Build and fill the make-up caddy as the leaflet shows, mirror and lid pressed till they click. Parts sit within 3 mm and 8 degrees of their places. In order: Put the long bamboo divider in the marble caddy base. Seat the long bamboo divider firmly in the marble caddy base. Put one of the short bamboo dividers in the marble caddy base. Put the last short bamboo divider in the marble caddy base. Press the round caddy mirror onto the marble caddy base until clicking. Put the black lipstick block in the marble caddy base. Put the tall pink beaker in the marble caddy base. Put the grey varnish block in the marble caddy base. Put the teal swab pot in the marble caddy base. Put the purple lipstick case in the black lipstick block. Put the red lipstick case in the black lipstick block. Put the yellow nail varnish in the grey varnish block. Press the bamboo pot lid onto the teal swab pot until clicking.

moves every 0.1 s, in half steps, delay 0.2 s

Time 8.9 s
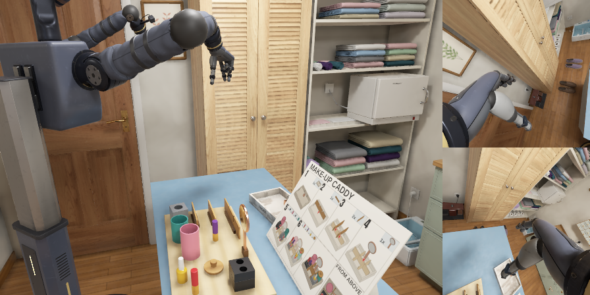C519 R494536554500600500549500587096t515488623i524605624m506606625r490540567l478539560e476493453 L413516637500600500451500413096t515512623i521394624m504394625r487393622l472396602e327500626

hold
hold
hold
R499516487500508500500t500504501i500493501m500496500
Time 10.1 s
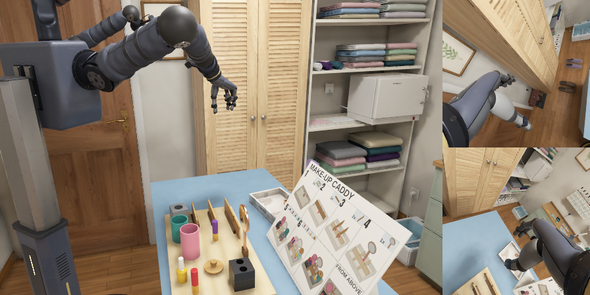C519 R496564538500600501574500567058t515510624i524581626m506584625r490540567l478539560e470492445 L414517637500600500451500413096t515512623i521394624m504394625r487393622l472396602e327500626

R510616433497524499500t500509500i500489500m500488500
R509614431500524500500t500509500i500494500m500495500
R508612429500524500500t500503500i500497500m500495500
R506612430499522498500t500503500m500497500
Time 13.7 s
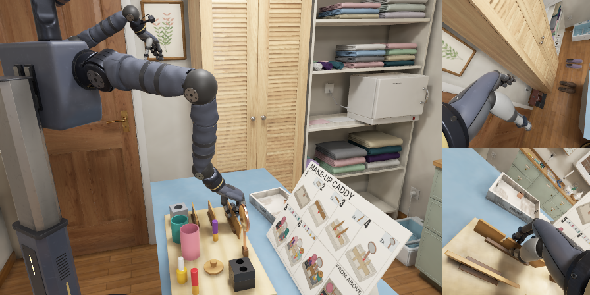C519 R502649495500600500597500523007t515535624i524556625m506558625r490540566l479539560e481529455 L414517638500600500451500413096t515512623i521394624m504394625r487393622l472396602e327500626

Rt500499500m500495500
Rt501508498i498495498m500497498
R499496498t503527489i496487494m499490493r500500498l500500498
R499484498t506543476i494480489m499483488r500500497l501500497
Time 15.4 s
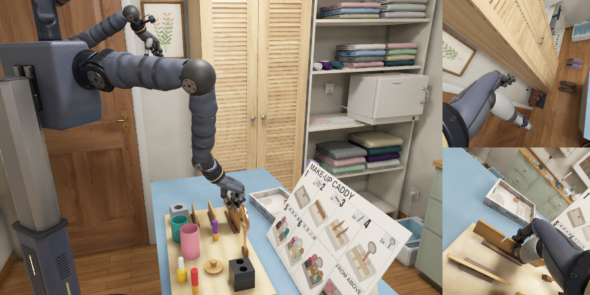C519 R504640495501600500597499523000t515538623i524551625m506552624r490541557l478541552e479521451 L414517637500600500451500413096t515512623i521394624m504394625r487393622l472396602e327500626

R583482557502486485500
R595482561502484485500
R602484554500488488500
R606486545500494493500
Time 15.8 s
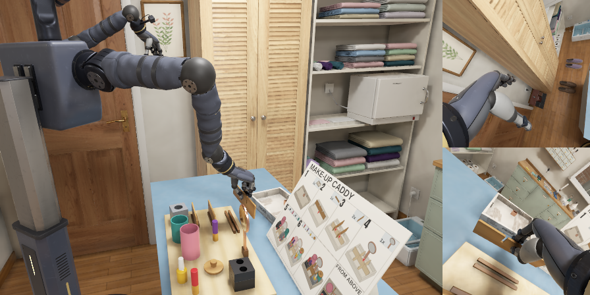C519 R518635506510600501594491532000t515538623i524551625m506552624r490543556l478541551e480524453 L414517638500600500451500413096t515512623i521394624m504394625r487393622l472396602e327500626

R601490536501496494500
R589494529
R567510520501498497500
R541524512501498497500
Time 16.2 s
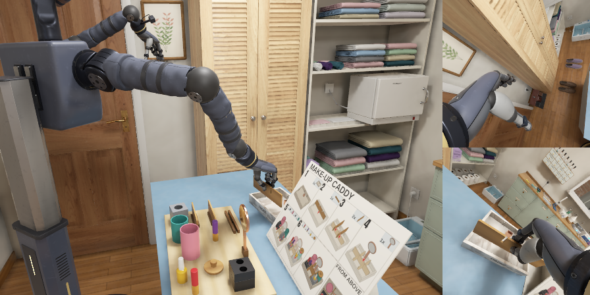C519 R541633515514599502592486536000t515538623i524551625m506552624r490543556l478541551e483531459 L414517638500600500451500413096t515512623i521394624m504394625r487393622l472396602e327500626

R519532504
R506530501
R500518500
R499506498
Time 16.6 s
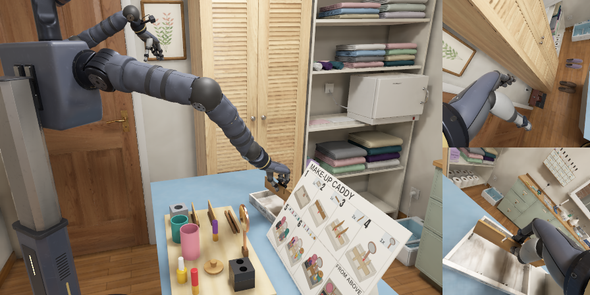C519 R549637518515599503592485537000t515538623i524551625m506552624r490543556l478541551e483536463 L414517638500600500451500413096t515512623i521394624m504394625r487393622l472396602e327500626

hold
hold
hold
hold
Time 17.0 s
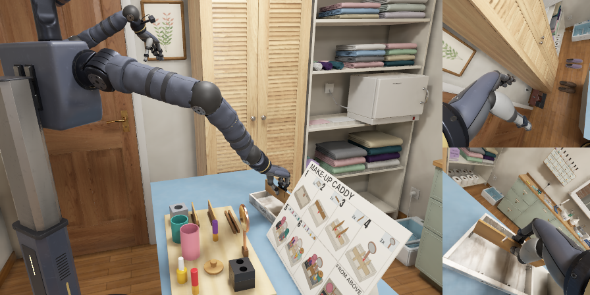C519 R549640518515599503592485537000t515538623i524551625m506552624r490543556l478541551e483538464 L414517638500600500451500413096t515512623i521394624m504394625r487393622l472396602e327500626

hold
R500504500499502498500
R500510500
R501514502e503508512
R501514502
R499510503
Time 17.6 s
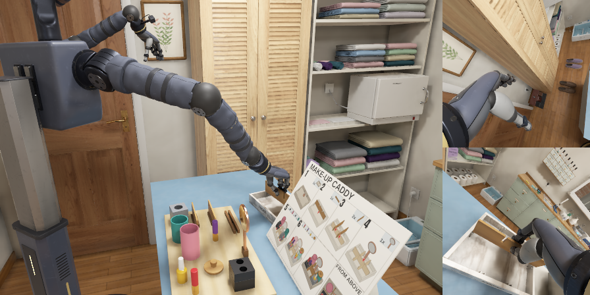C519 R549641518516599502592484537000t515538623i524551625m506552624r490543556l478541551e483539465 L414517638500600500451500413096t515512623i521394624m504394625r487393622l472396602e327500626

R497508502501500502500
R500506500504500502500
R500510500506500501500
R499516498506500501500
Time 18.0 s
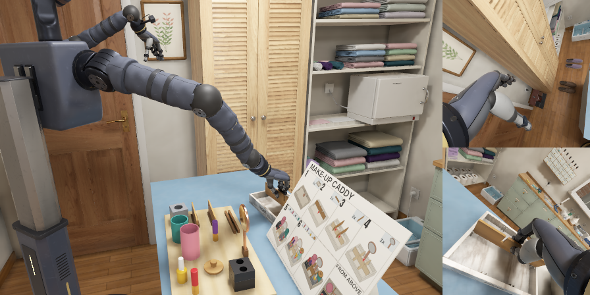C519 R549644518515599504592485536000t515538623i524551625m506552624r490543556l478541551e483541467 L414517637500600500451500413096t515512623i521394624m504394625r487393622l472396602e327500625

R500520500
R500522500503500501500
R501520497
R499512498
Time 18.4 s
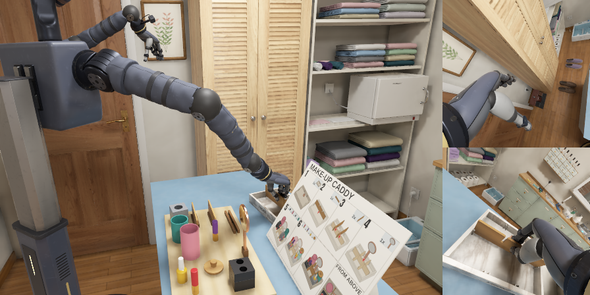C519 R549647518514599506592484536000t514538623i524551625m506552624r490543556l478541551e483544467 L414517637500600500451500413096t515512623i521394624m504394625r487393622l472396602e327500625

hold
hold
hold
Rt504533483i494480490m499484491
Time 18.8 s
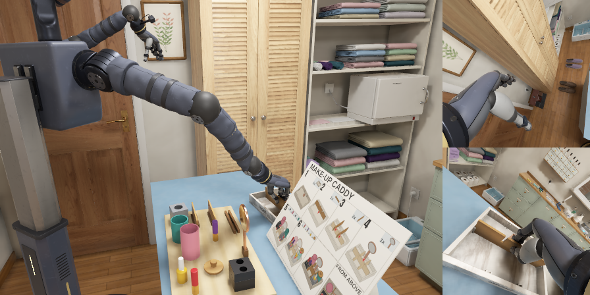C519 R549649518514599507592484536000t515538623i524551625m506552624r490543556l478541551e482546468 L414517638500600500451500413096t515512623i521394624m504394625r487393622l472396602e327500625

Rt501512496i498493497m500494497
R500500500t500499500i500501500m500501500
Rt500498500i500502500m500502500
Rt500497500i500503500m500503500
Rt500497500i500504500m500504500
Rt500493500i500512499m500508500r500498504l500500503
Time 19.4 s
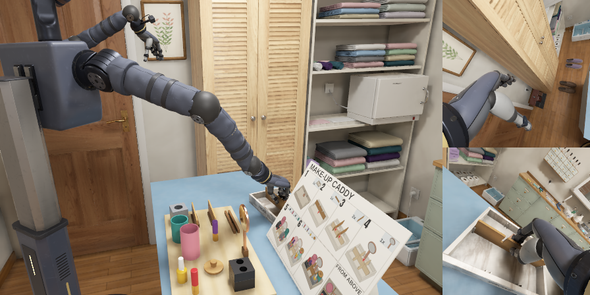C519 R549649517514599507592484536003t514535623i524553626m506554624r490543556l478541551e482546468 L414517638500600500451500413096t515512623i521394624m504394625r487393622l472396602e327500625

Rt500495501i500509500m500508501r500499504l500499503
Rt501498501r500498507l501498506
Rr500500504l501499504
Rr500500504l500500503
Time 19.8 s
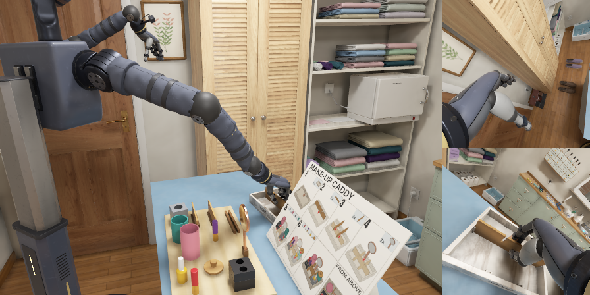C519 R549649517514599507592484536016t514530623i524562625m506561624r490542559l478541553e482546468 L414517638500600500451500413096t515512623i521394624m504394625r487393622l472396602e327500625

Rr500500502l500500502
R500496500r500500502
R500482500
R496464498501502502500t500498500i500502500m500502500r500500501l501500501
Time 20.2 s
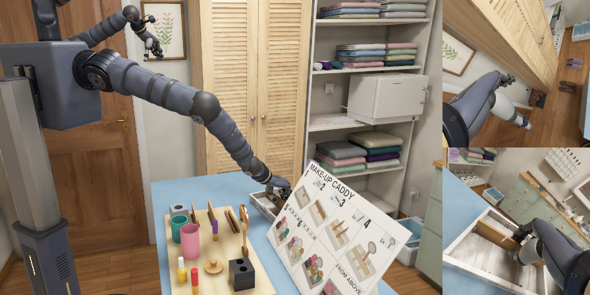C519 R549649517514599507592484536018t515531624i524564626m506563625r490541564l478540557e482546468 L414517638500600500451500413096t515512623i521394624m504394625r487393622l472396602e327500625

R478454495r500499501
R454452491499502503500
R423468480498504504500t500499500r500499501l500499501
R398486469497506507500
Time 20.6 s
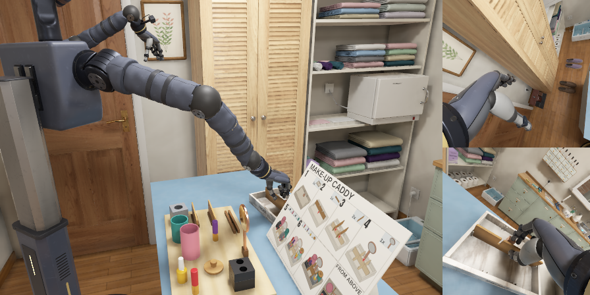C519 R547643517514599507592485535020t515529624i524565626m506564625r490541565l479540559e483540464 L414517638500600500451500413096t515512623i521394624m504394625r487393622l472396602e327500625

R388496461498508508500
R391496455496508509500
R394496451496508509500
R393494449496508509500
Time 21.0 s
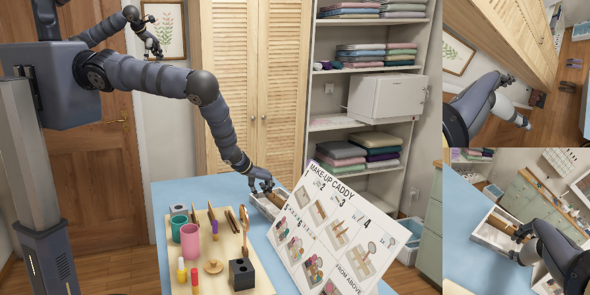C519 R525638509509599505595490530022t515529624i524566626m506565625r490540566l478539560e481527454 L414517637500600500451500413096t515512623i521394624m504394625r487393622l472396602e327500625

R392494448496508509500
R397494449498508508500
R407496454497506507500
R422500462497504507500
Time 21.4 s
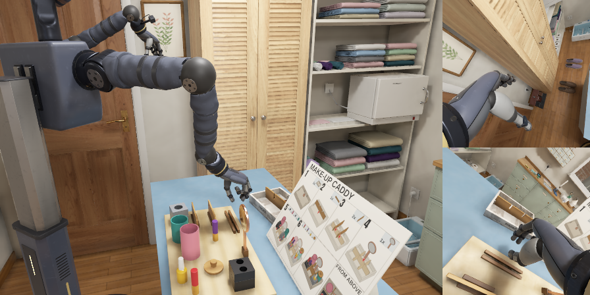C519 R504637499504600502597495525022t515529624i524566626m506565625r490540566l478539560e480521451 L414517638500600500451500413096t515512623i521394624m504394625r487393622l472396602e327500625

R449512475
R476522489499502503500
R492518495
hold
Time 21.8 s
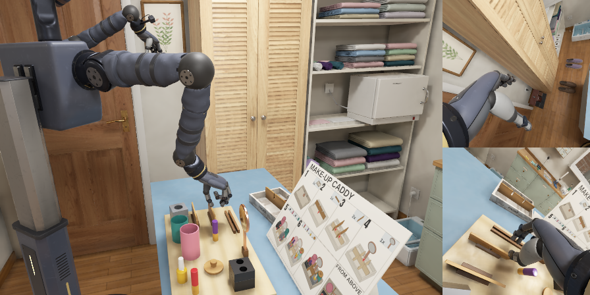C519 R487638491500600500598499522022t515529624i524566626m506565625r490540566l478539560e479520451 L414517637500600500451500413096t515512623i521394624m504394625r487393622l472396602e327500625

hold
hold
hold
hold
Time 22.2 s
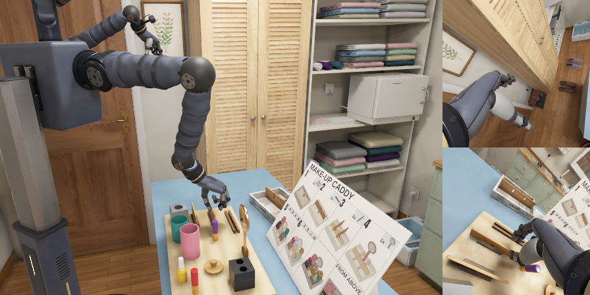C519 R487639490500600500598500521022t515529624i524566626m506565625r490540566l478539560e479521451 L414517638500600500451500413096t515512623i521394624m504394625r487393622l472396602e327500625

hold
R502514499
R502528499
R499536498
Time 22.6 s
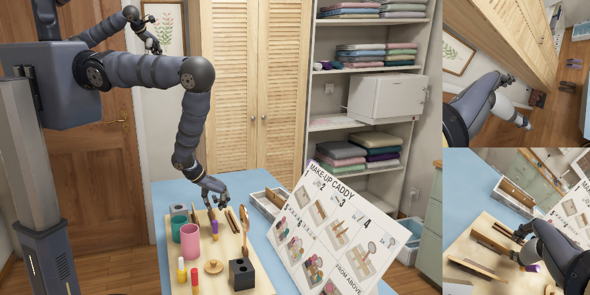C519 R487640490500600500598500521022t515529624i524566626m506565625r490540566l478539560e479522451 L414517638500600500451500413096t515512623i521394624m504394625r487393622l472396602e327500625

R499536498t500504500i500495500m500496500
R500532500t500505500i500494500m500495500
R500526500i500494500m500495500
R500514500t500504500i500494500m500495500
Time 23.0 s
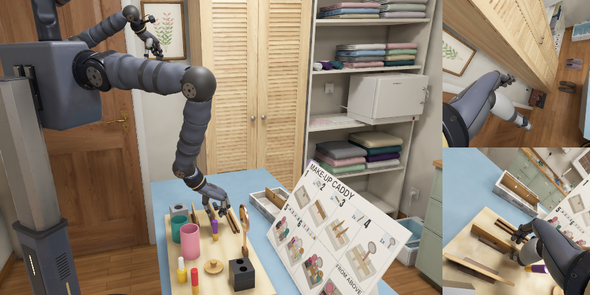C519 R487648490500600500598500521016t515531624i524562626m506562625r490540566l478539560e480529453 L414517638500600500451500413096t515512623i521394624m504394625r487393622l472396602e327500625

Rt500504500i500494500m500495500
Rt500504500i500494500m500495500
Rt500502500i499493499m500495500
Rt500499500m500495500
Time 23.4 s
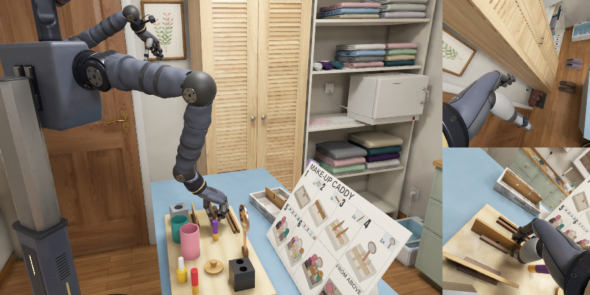C519 R487650490500600500598500521006t515535625i524555626m506556625r490540566l478539560e480531453 L414517638500600500451500413096t515512623i521394624m504394625r487393622l472396602e327500625

Rt501509497i499495498m500497498
Rt503529487i497487494m499489493r500501498l501501498
Rt506545474i495480489m498482487r500500497
R500498500t507547469i493477487m498480486l501501497
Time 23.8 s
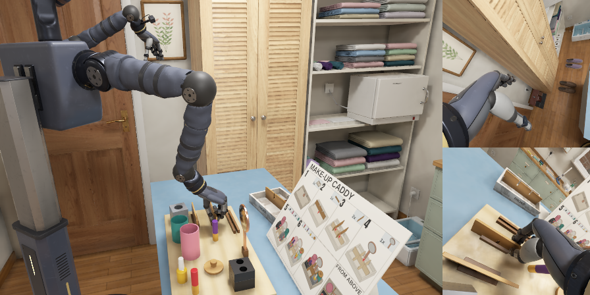C519 R487650490500600500598500521000t515536624i524552625m506552624r490540566l478539559e480531453 L414517638500600500451500413096t515512623i521394624m504394625r487393622l472396602e327500625

R500484500r500500497l501500497
R502470499t508545470i494476486m498479486r500500497
R500466500l500500498
R498468501r500500497l500500498
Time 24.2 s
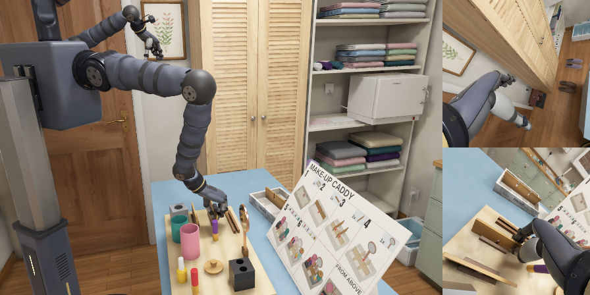C519 R487646490500600500598500521000t515539623i524552625m506552624r490540562l479540556e480528453 L414517638500600500451500413096t515512623i521394624m504394625r487393622l472396602e327500625

R498480501
Rr500501497l500501498
hold
hold
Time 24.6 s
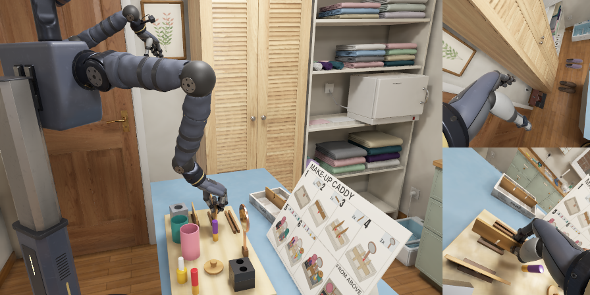C519 R487642490500600500598500521000t515539623i523552625m506552624r490540559l479540554e480524452 L414517638500600500451500413096t515512623i521394624m504394625r487393622l472396602e327500625

R506486501502504499500r500501498l500501498
R513472501501512497500
R526472507500530496500
R535480511501546494500
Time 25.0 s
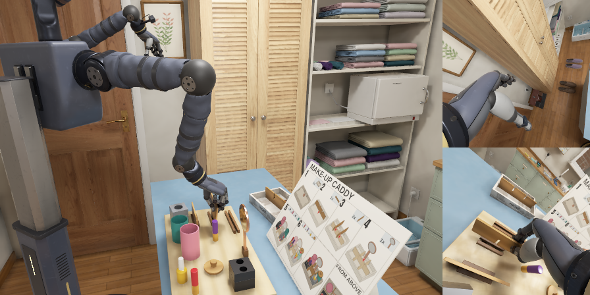C519 R488639491501600501598499517000t515539623i523552625m506552624r490541557l478541552e479522451 L414517637500600500451500413096t515512623i521394624m504394625r487393622l472396602e327500625

R542484514502552492500t507544471i494475486r500502499
R546486513502554492500
R546486513500556493500
R546486513500554493500
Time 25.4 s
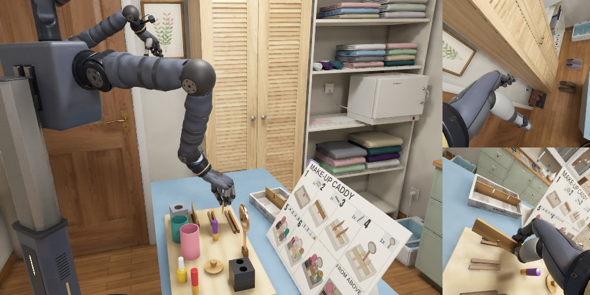C519 R496636493506600501599495485000t515539623i523552625m506552624r490543556l478541551e480523452 L414517638500600500451500413096t515512623i521394624m504394625r487393622l472396602e327500625

R547488515500554493500
R549490514500554493500
R555490515500550493500e511528533
R564488519500546493500
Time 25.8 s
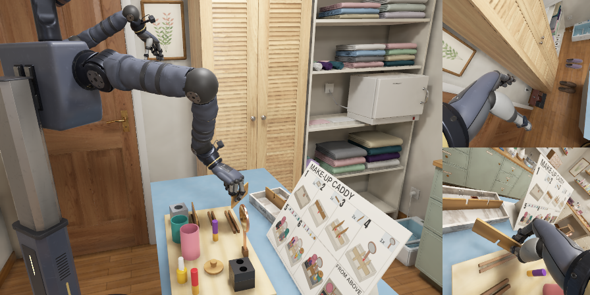C519 R508633496511599498581490442000t515539623i523552625m506552624r490543556l478541551e482530457 L414517637500600500451500413096t515512623i521394624m504394625r487393622l472396602e327500625

R585486527502544492500
R600490527500544493500
R605492528501540494500
R597496527501536494500
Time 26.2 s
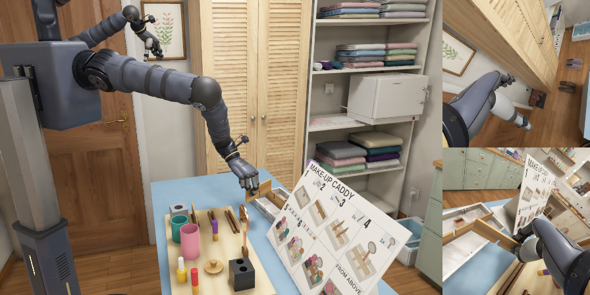C519 R526630501515599494556486418000t515539623i523552625m506552624r490543556l478541551e484537466 L414517637500600500451500413096t515512623i521394624m504394625r487393622l472396602e327500625

R571508519500528496500
R545522512500518496500
R522530505
R507530500
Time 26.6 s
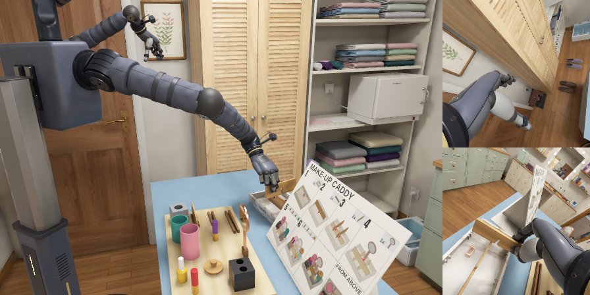C519 R542632506515598491536486408000t515539623i523552625m506552624r490543556l478541551e485546479 L414517638500600500451500413096t515512623i521394624m504394625r487393622l472396602e327500625

R502520499
hold
Rm498480487
hold
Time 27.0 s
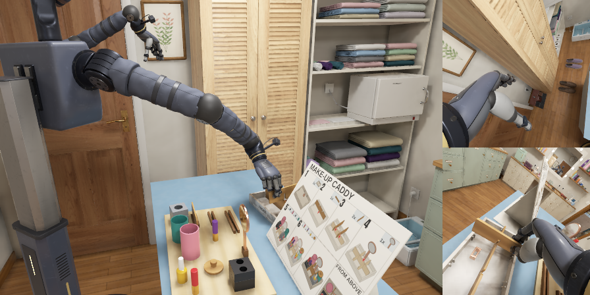C519 R543637506516598491536486408000t515539623i523552625m506552624r490543556l478541551e484549482 L414517637500600500451500413096t515512623i521394624m504394625r487393622l472396602e327500625

hold
hold
hold
R498504497502502503500
R497508495503504505500
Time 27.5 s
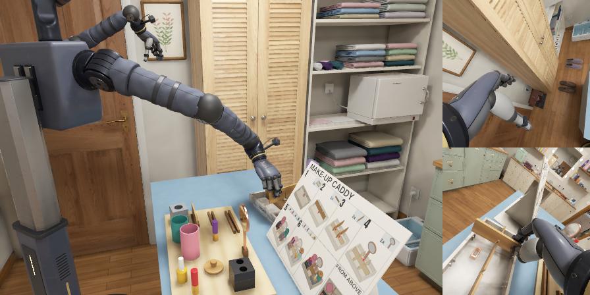C519 R543637506516598491536485408000t515539623i523552625m507552624r490543556l478541551e484549482 L414517638500600500451500413096t515512623i521394624m504394625r487393622l472396602e327500625

R498516497502502503500
R499522498
R499522498501500502500
R499520498
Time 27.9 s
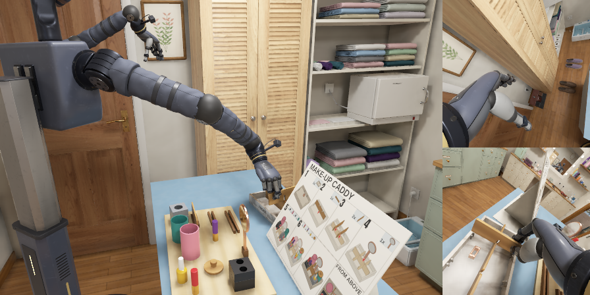C519 R543639506514599492535488407000t515539623i523552625m507552624r490543556l478541551e483551483 L414517637500600500451500413096t515512623i521394624m504394625r487393622l472396602e327500625

R500518500
R500514500
R497508499
R494510499
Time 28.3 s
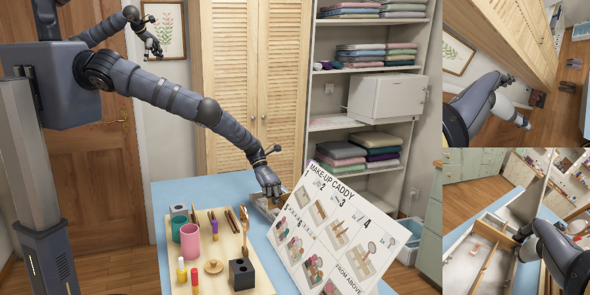C519 R543643506513599493535488407000t515539623i523552625m507552624r490543556l478541551e483553485 L414517638500600500451500413096t515512623i521394624m504394625r487393622l472396602e327500625

R497514499498500504500
R501518502496500509500
R501526502497500511500
R501534502498500508500
